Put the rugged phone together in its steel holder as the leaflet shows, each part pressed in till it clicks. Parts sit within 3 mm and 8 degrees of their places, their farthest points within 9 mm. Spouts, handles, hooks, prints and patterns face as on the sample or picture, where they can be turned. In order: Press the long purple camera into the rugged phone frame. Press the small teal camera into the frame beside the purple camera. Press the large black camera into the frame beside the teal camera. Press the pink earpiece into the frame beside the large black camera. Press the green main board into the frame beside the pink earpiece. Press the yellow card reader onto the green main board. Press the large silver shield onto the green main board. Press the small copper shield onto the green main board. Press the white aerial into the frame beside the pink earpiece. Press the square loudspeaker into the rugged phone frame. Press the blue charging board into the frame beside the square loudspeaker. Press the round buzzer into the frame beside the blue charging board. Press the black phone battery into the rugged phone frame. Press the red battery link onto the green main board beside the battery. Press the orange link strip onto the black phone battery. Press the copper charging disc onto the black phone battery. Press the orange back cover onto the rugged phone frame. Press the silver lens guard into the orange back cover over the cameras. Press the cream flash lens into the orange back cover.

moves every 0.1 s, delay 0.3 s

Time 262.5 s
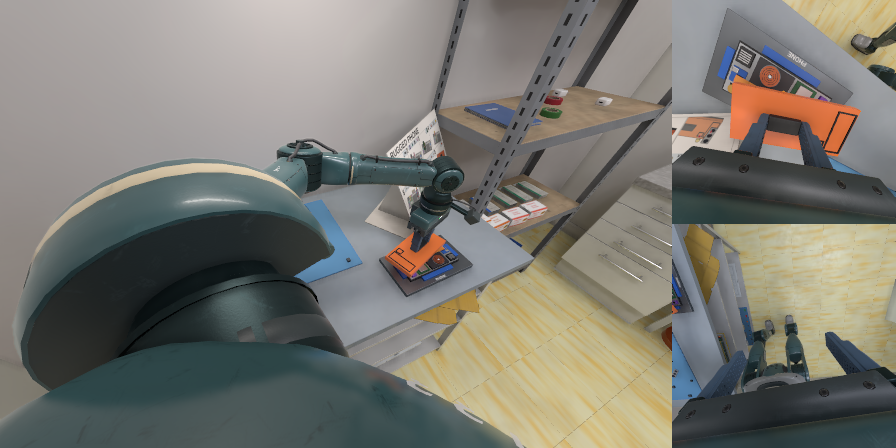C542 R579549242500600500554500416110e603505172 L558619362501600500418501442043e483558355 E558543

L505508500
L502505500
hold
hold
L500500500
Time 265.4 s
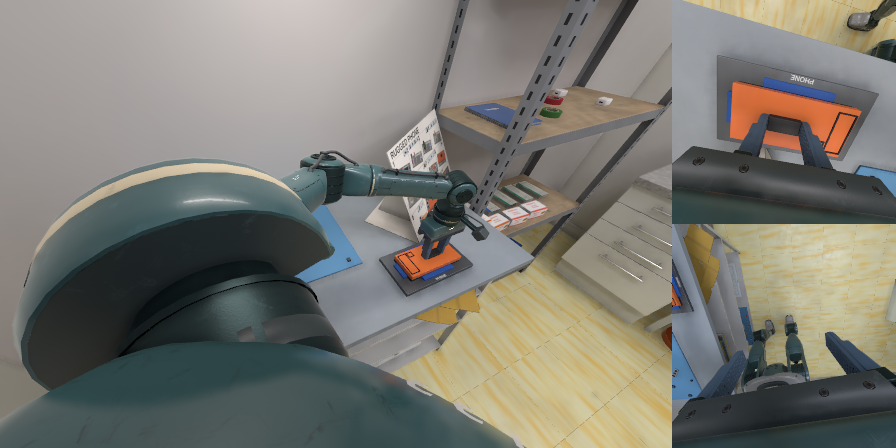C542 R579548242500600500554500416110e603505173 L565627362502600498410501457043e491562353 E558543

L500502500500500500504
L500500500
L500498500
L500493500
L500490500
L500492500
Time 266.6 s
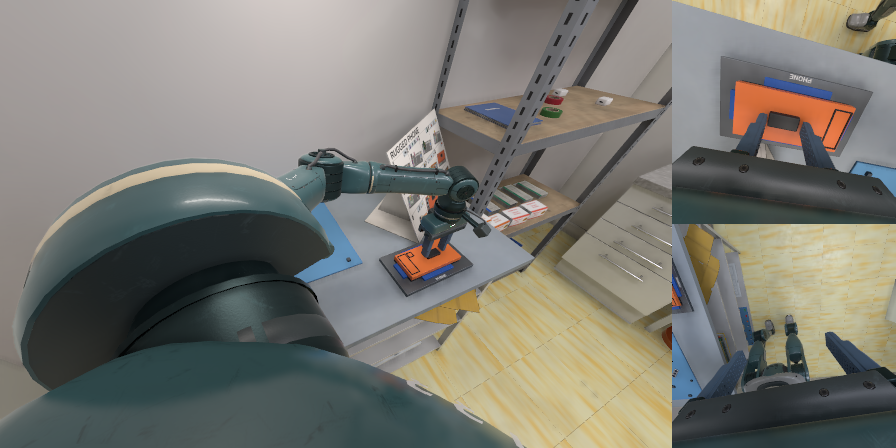C542 R579548242500600500554500416110e603505172 L565624362502600498410501457047e490561353 E558543

L500500500500500500465
hold
hold
hold
hold
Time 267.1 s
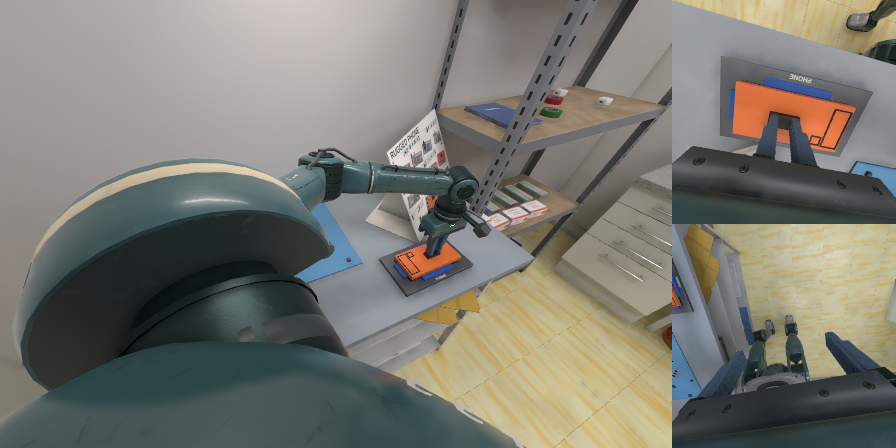C542 R579548242500600500554500416110e603505172 L565624362502600498410501457008e490561353 E558543

hold
L498500500501499501500
L497501500502499501500
L498503500
L499507499
L500510499
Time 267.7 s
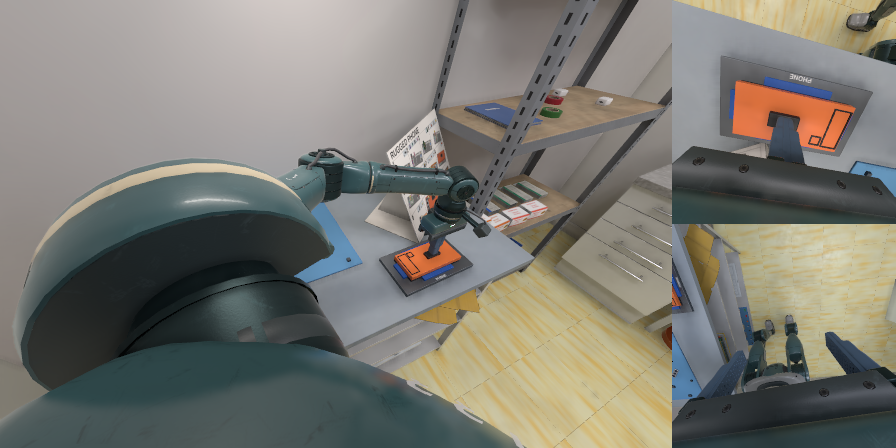C542 R579549242500600500554500416110e603505172 L565624362501600499410501456000e490561353 E558543

L500512500
L500517500
L500519500
L500519500
L500514500
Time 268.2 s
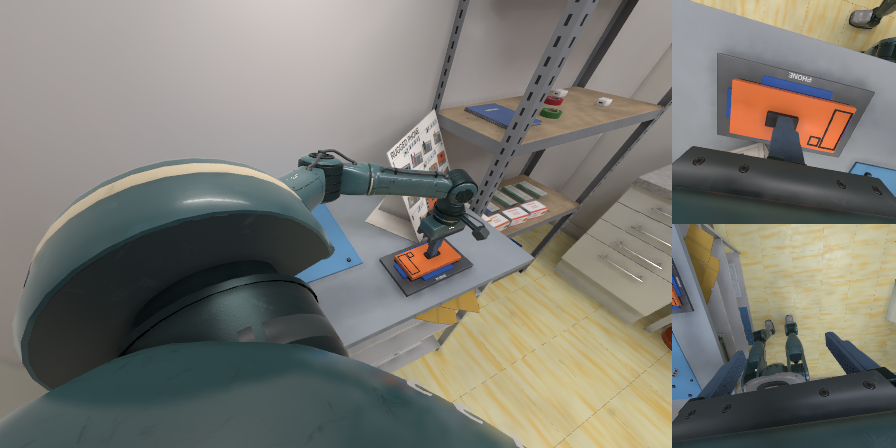C542 R579549242500600500554500416110e604505173 L565626362501600500410501456000e490562353 E558543

L500505500
L500496500
L501489500500500500500
L501486500
L500490499e500492502
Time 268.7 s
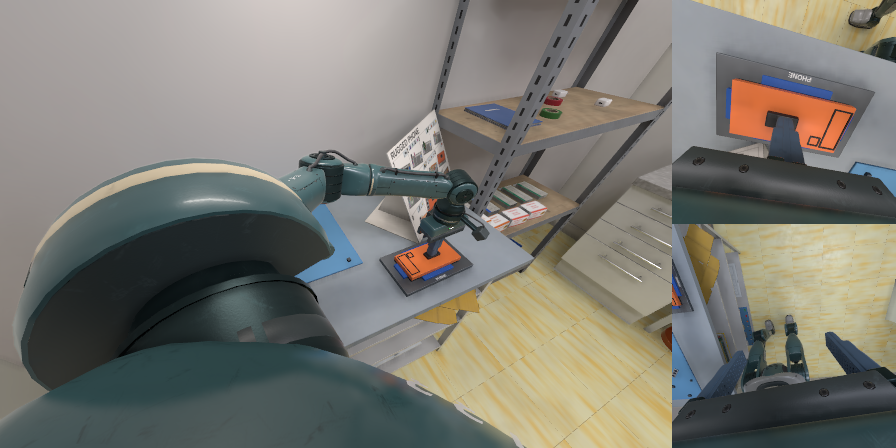C542 R579549242500600500554500416110e603505172 L564625362501600500410501456000e490561353 E558543

L500496500
hold
L500500500
hold
hold
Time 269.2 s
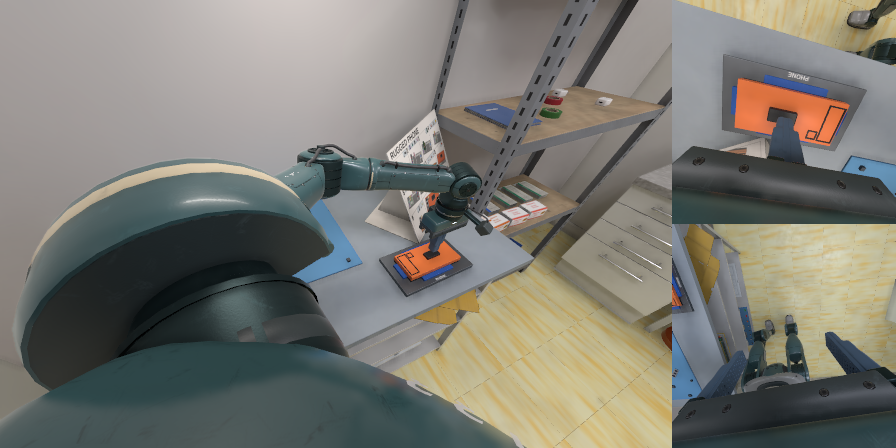C542 R579549242500600500554500416110e603505172 L564621362501600500410501456000e490559354 E558543

L493500500500498500534
L484500499500496500500
L470500499500493500500
L459500498500490500500
L447500497500488500500
L438500496499487500500
L435500497499487500500
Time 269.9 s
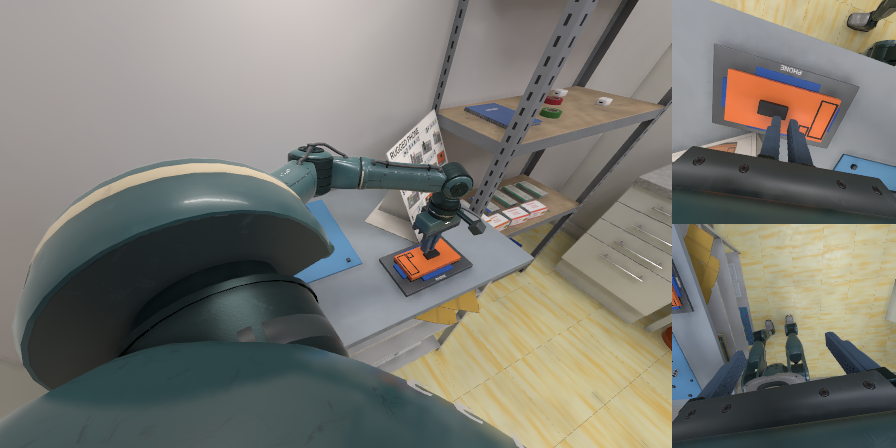C542 R579549242500600500554500416110e603505172 L556621361501600501414501450020e478558356 E558543

L434500497499487501500
L434500496500488501500
L434500496500488500500
L434500497500487500500
L433499497499487500500
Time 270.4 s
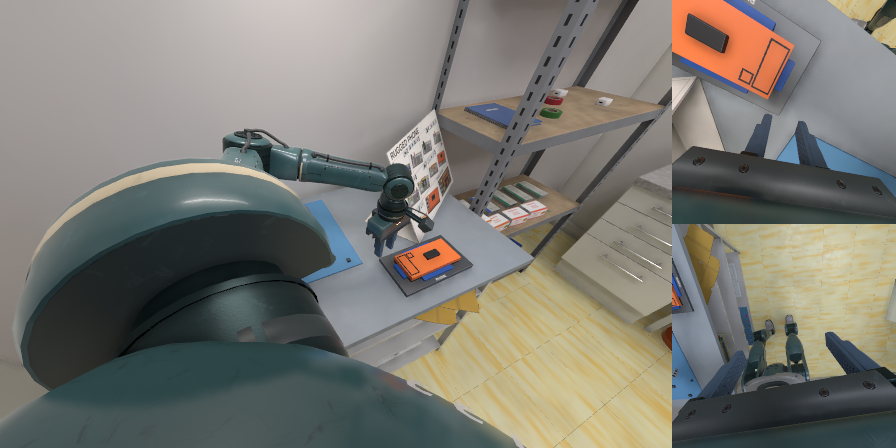C542 R579549242500600500554500416110e603505172 L523621359501600500427501431034e447548354 E558543

L433499496499487501500e457460472
L434499497500487501500e465461470
L434500497500487500500e469461467
L434501497500488500500e475462467
L436503497500488500500e481469469
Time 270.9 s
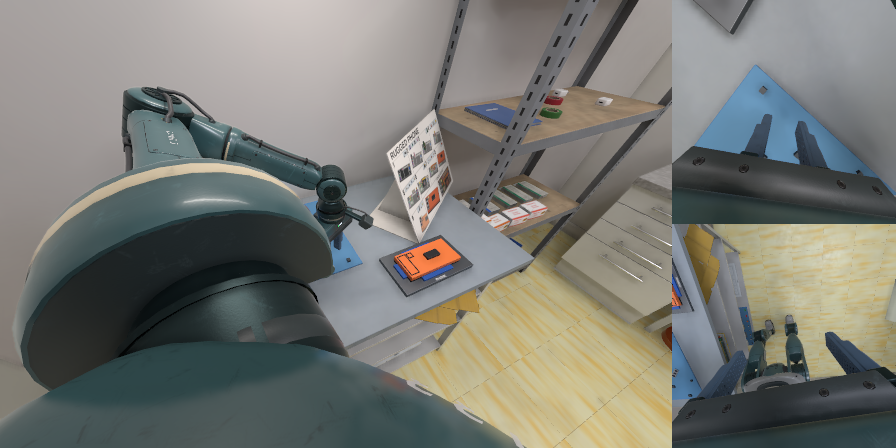C542 R579549242500600500554500416110e603505172 L489621357501600501445501416034e423527341 E558543

L442506497500489500500e487477475
L451511497500491501500e491486483
L463514498500494501500
L478513499
L489510500
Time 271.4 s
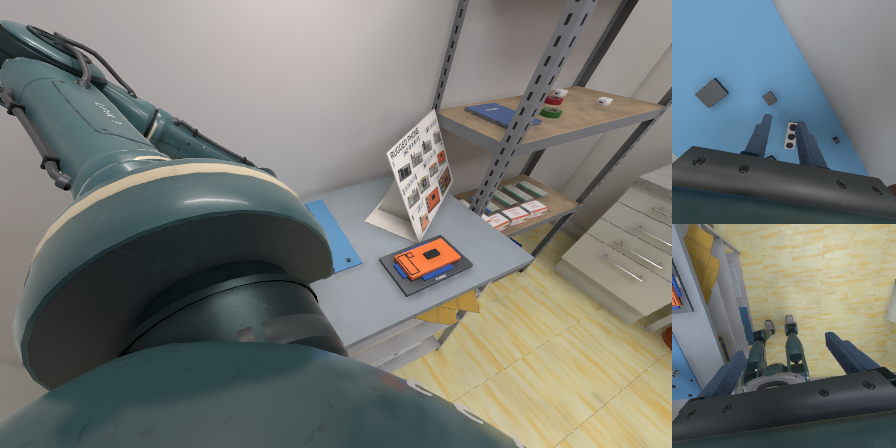C542 R579549242500600500554500416110e603505172 L457623355501600501464501407034e414512326 E558543

L496507500
L498504500500500500500
hold
hold
hold
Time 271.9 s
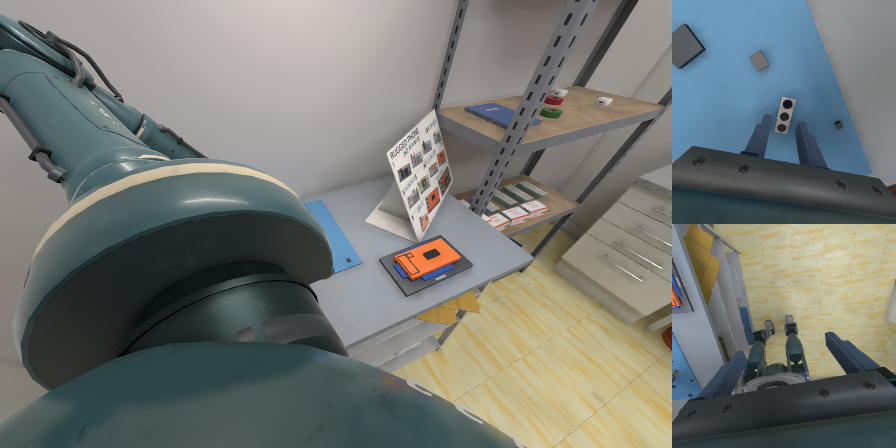C542 R579549242500600500554500416110e603505172 L448629355501600501468501405034e414513327 E558543

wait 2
L500506500500499500500
L501512500
L501514500
L500512500
L499508500
L500504500
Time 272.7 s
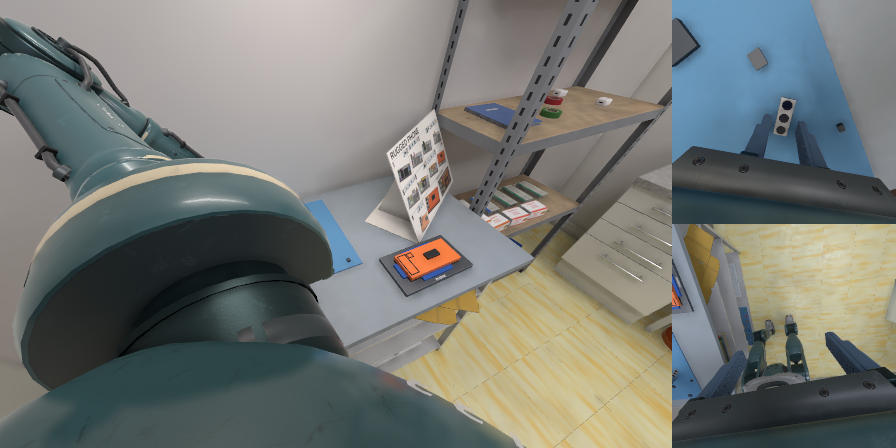C542 R579549242500600500554500416110e603505172 L448632355501600501469501405034e415515329 E558543

L500502500
hold
hold
hold
L500499500499500500466
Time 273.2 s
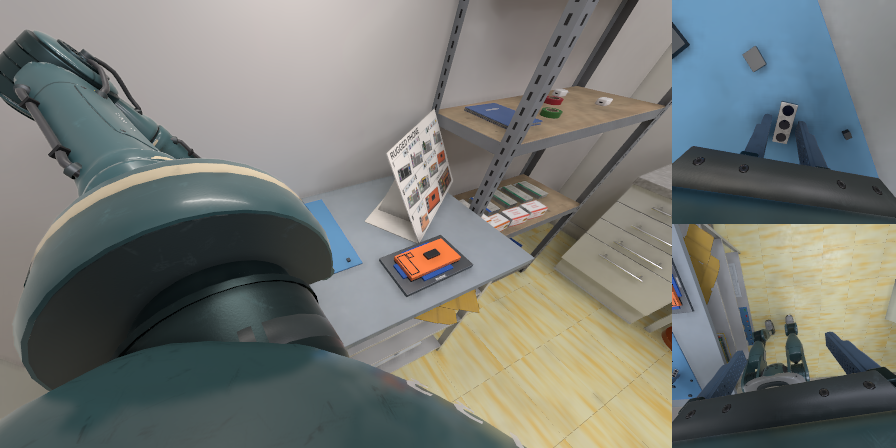C542 R579549242500600500554500416110e603505172 L448635355501600501469501405034e416516331 E558543

hold
hold
hold
hold
hold
L500497500
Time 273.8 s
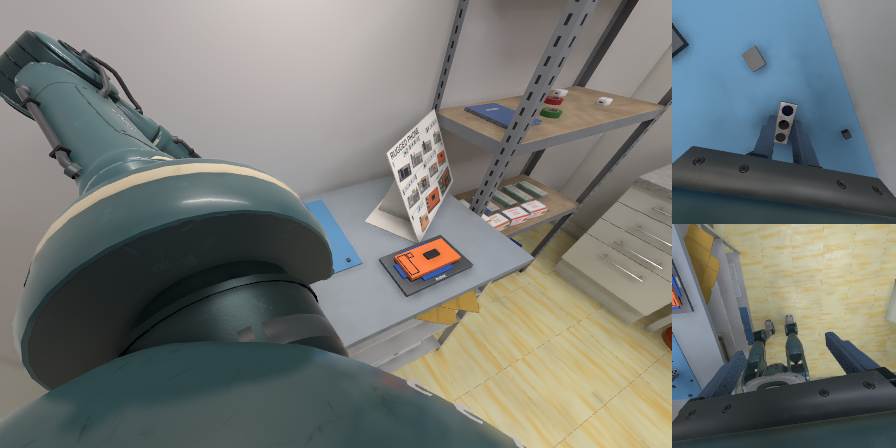C542 R579549242500600500554500416110e603505172 L448635355501600500469500405021e416516331 E558543

L500490500
L507480500
L518472499500502500500
L535472499500506500500
L552479499500511500500e504510509
L563489499500514500500
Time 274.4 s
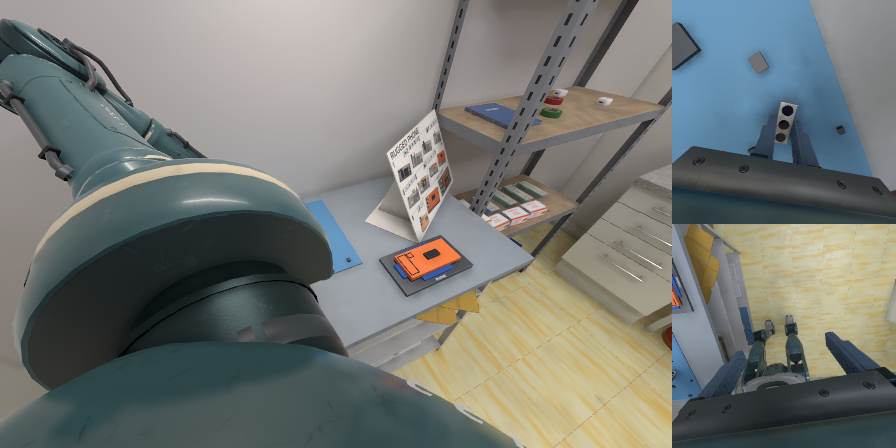C542 R579549242500600500554500416110e603505172 L451628355501600500468501405021e415513328 E558543

L567496500500516500500
L567499499500516500500
L568501499500516499500
L568501499500516499500
L567501499500517499500
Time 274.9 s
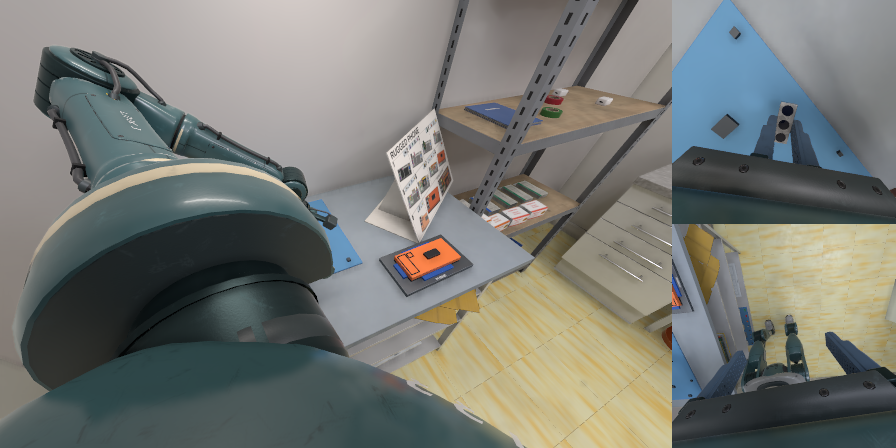C542 R579548242500600500554500416110e603505172 L482621354500600500446500416021e422524339 E558543

L567500499501517500500
L568500498501517500500e552540520
L567500498500516500500e558533516
L564501498500516500500e557526511
L557501499500515499500e552523505
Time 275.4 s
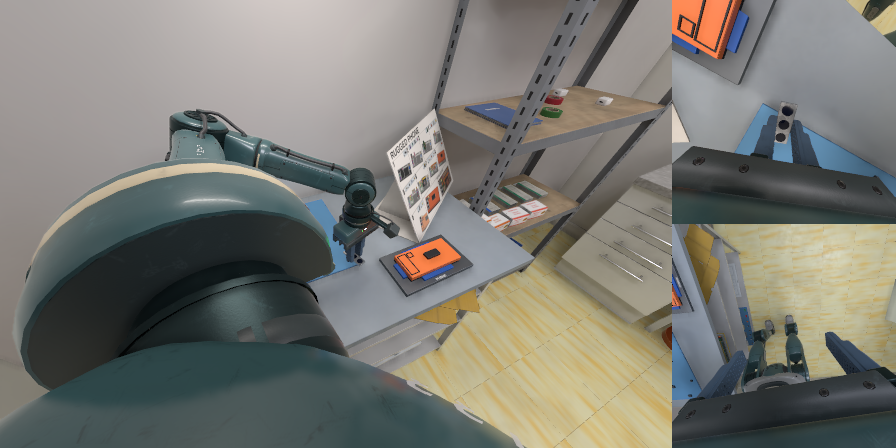C542 R579549242500600500554500416110e603505172 L518621354500600500423501436021e445547353 E558543

L547501499500512499500e543517501
L534503499500507499500
L520506499
L509506500
L503504500
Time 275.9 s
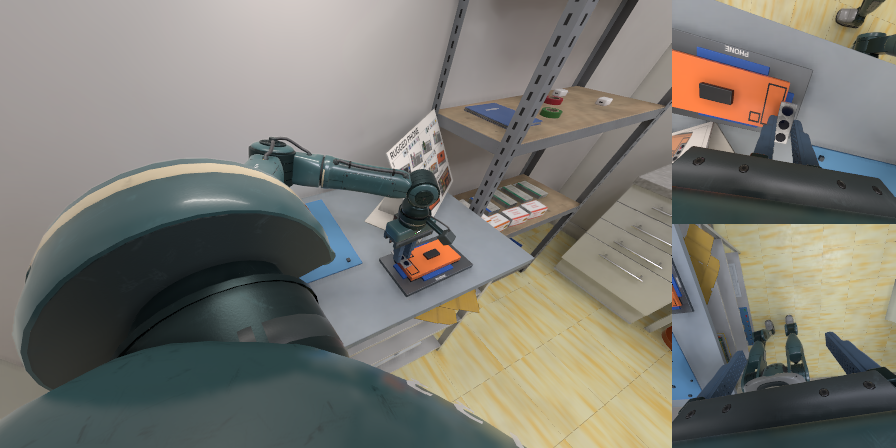C542 R579549242500600500554500416110e603505172 L544622353501600500411500455021e470558356 E558543

hold
L501500500
hold
hold
L500500500
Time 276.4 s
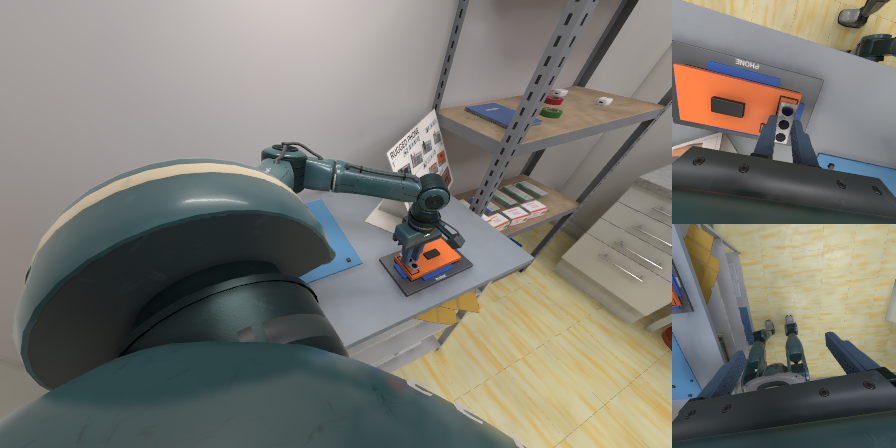C542 R579549242500600500554500416110e603505172 L547624353501600500411501455021e472559356 E558543

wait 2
L499504500500501500500
L499507500500502500500
L499507500
L500506500
L500505500
L500505499
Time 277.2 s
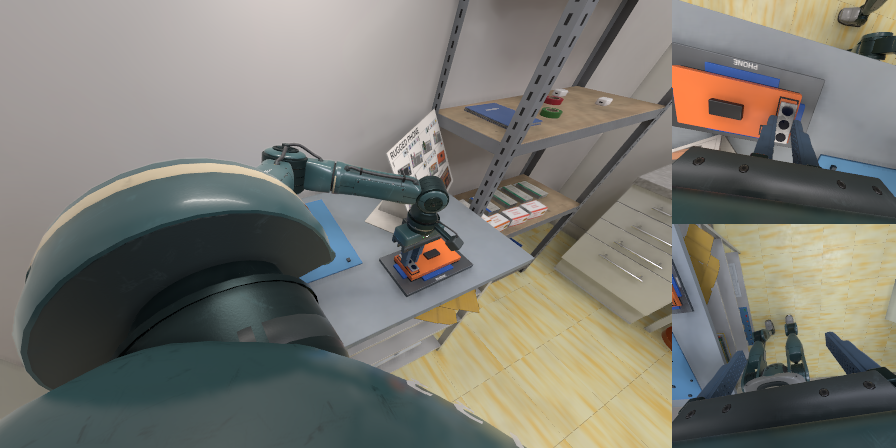C542 R579549242500600500554500416110e603505172 L547626353501600500410501457021e472559356 E558543

L500507499
L500510499
L500513500
L499516500
L499516500
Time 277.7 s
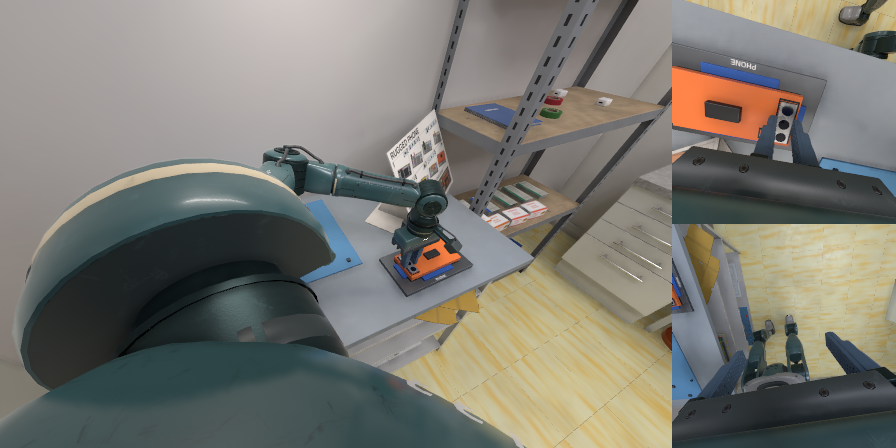C542 R579549242500600500554500416110e604505173 L547627354501600500410501457021e473560356 E558543

L499514500
L499510500
L499505500
L499502500
L500500500
hold
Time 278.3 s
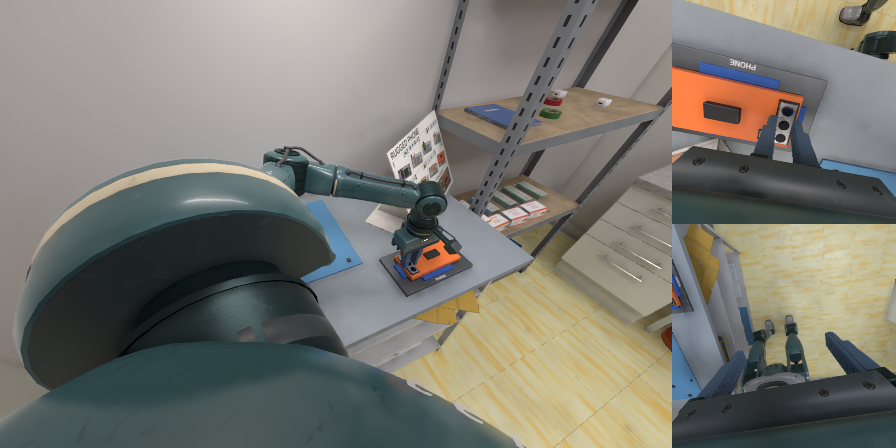C542 R579549242500600500554500416110e604505173 L547628354501600500410501457021e473560356 E558543

hold
L500499500499500500510
L500499500500500500503
L500498500
L500497500
L499493500
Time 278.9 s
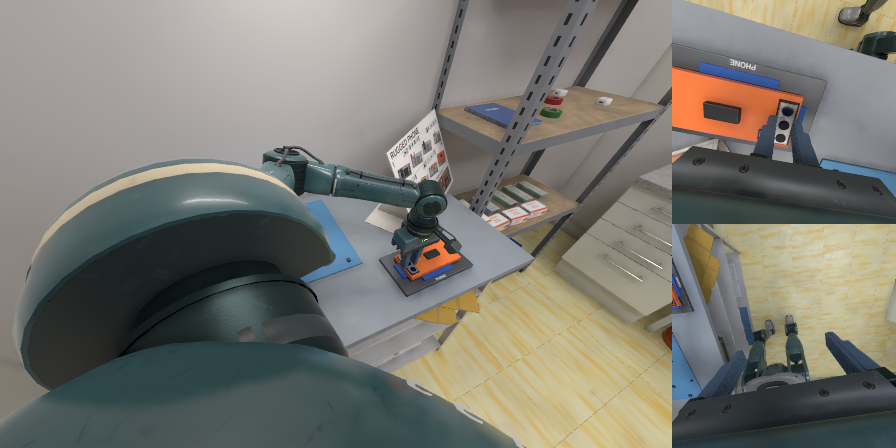C542 R579549242500600500554500416110e603505172 L547627353501600500410501457027e472560355 E558543

L496488501
L483488505
L467491510
L452496515
L443498517
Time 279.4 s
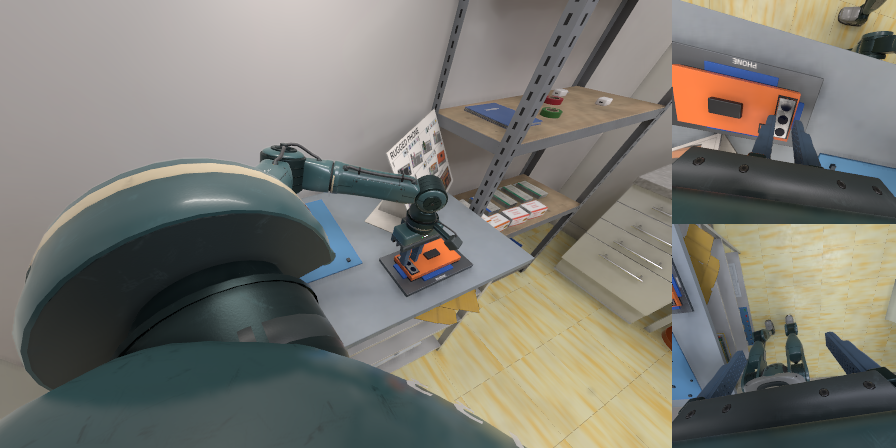C542 R579549242500600500554500416110e603505172 L544623354501600500410501457024e469558356 E558543

L439500518
L438500519
L439500519
L438500519
L438499518
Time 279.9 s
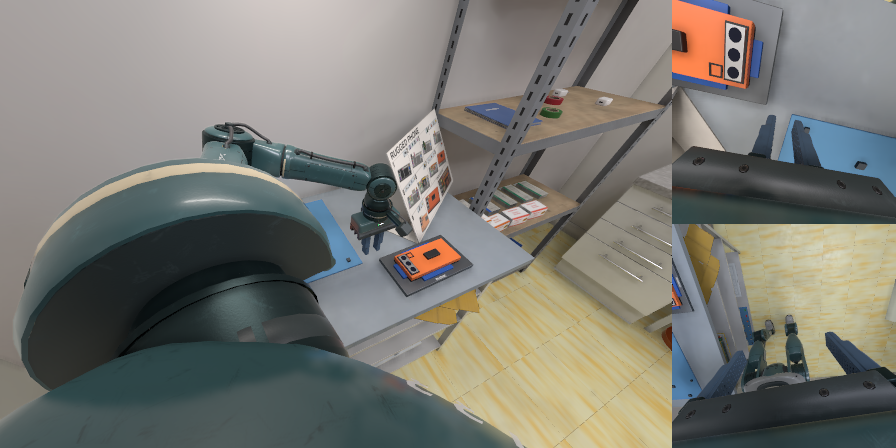C542 R579549242500600500554500416110e603505172 L516622363501600500410502457024e444546353 E558543

L438499518
L438500519e473473479
L438500519
L438500519
L438500518
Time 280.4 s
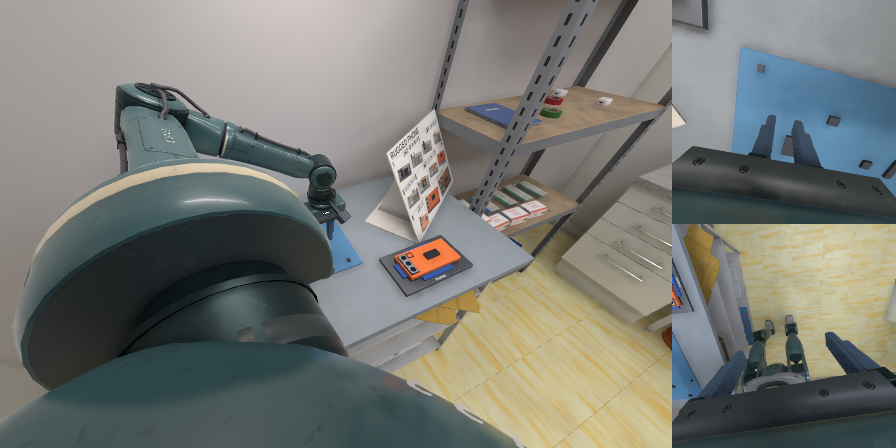C542 R579549242500600500554500416110e603505172 L483622372501600500410501457024e425529343 E558543

L439500519
L438500519500501501500
L438500519
L439500518
L441502518
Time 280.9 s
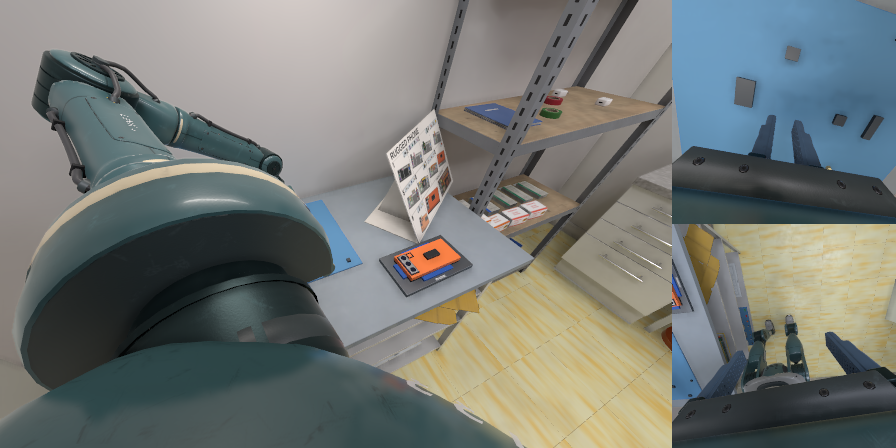C542 R579549242500600500554500416110e603505172 L451622382501600500410501457024e417520334 E558543

L446505516
L455509514
L467512510
L480512506
L490510503
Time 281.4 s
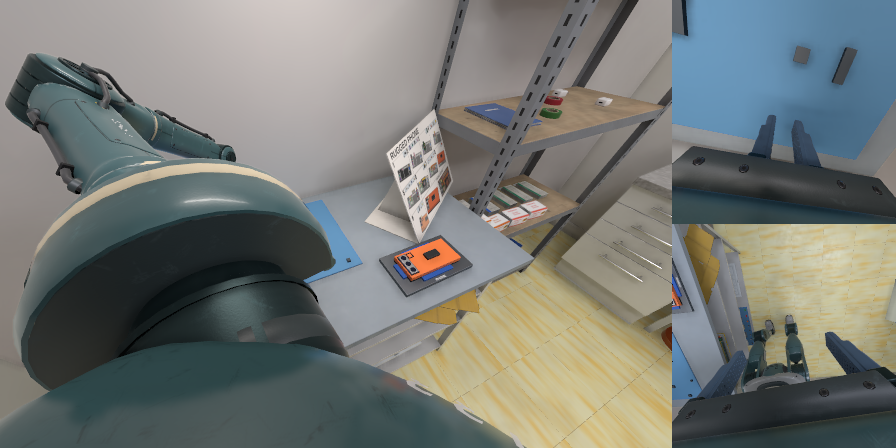C542 R579549242500600500554500416110e603505172 L422624390501600500410501457024e415523332 E558543

L496507502
L498504501
hold
hold
hold
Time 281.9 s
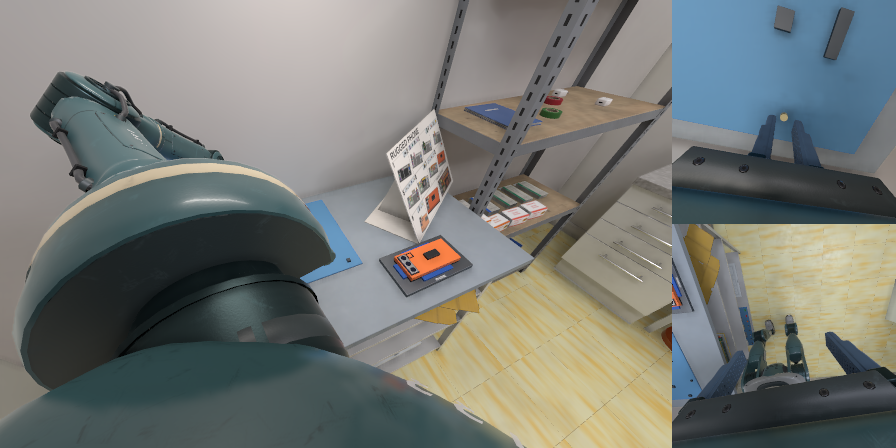C542 R579549242500600500554500416110e603505172 L416629392501600500409501458024e416526334 E558543

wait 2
L500505500
L500510500
L501512500
L500510501
L500507500
L500504500
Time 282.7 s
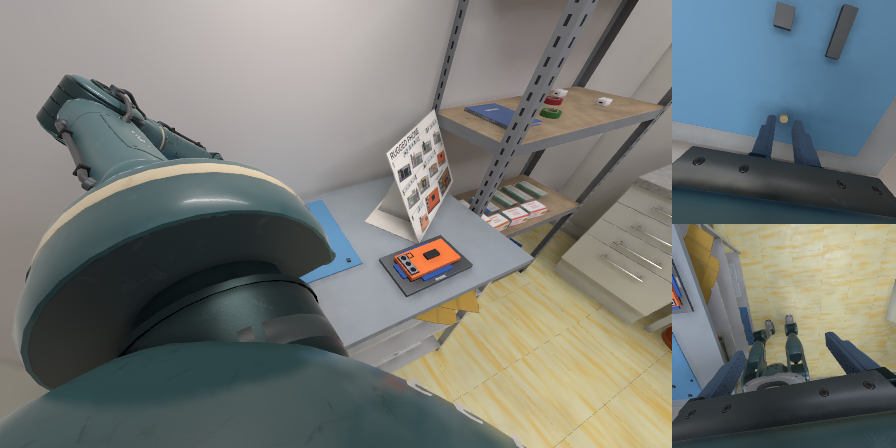C542 R579549242500600500554500416110e603505172 L416632392501600500409501458024e417528335 E558543

hold
hold
hold
L500500500501500500476
hold
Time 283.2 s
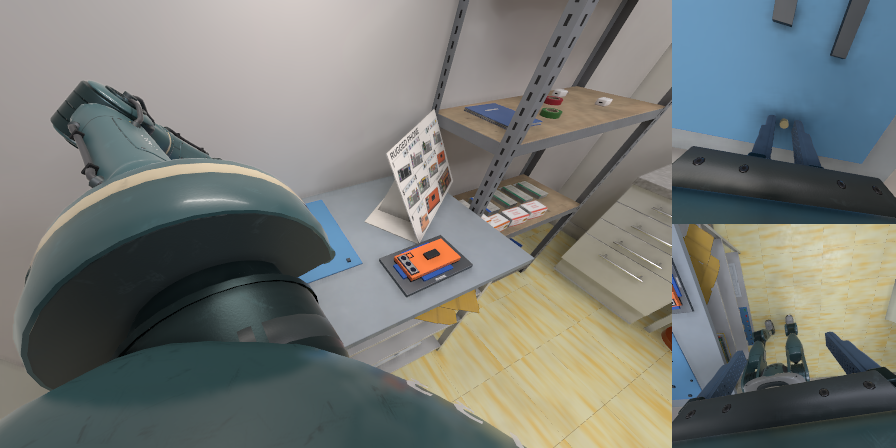C542 R579549242500600500554500416110e603505172 L416634392501600500409501458024e418529336 E558543

L500500500500500500500
hold
L500500500
hold
L500496500
L500490500
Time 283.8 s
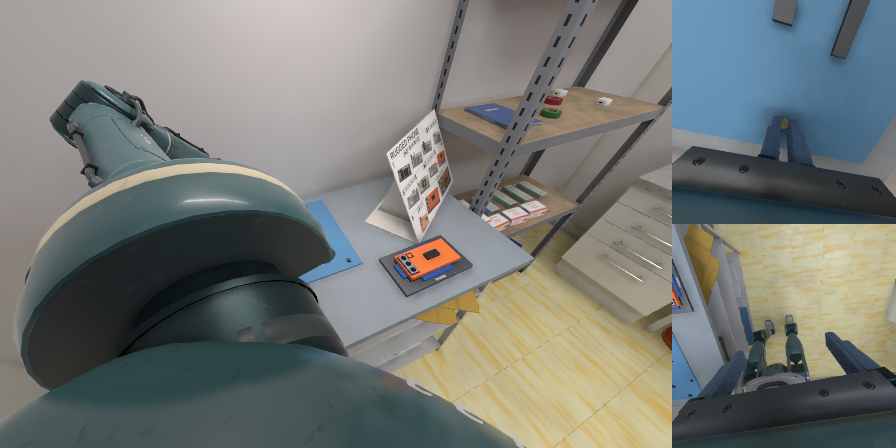C542 R579549242500600500554500416110e603505172 L416634392501600501409501458011e418529336 E558543

L506481498
L517473496
L532472493
L548478489
L559488486
L564495485
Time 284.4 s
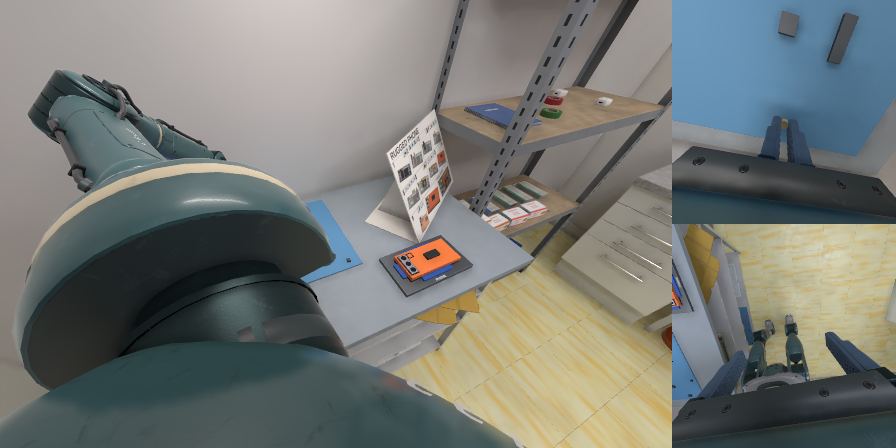C542 R579549242500600500554500416110e603505172 L421625391501600501409501458011e415522332 E558543

L564499485
L564501485
L565501485
L564501485
L564501485
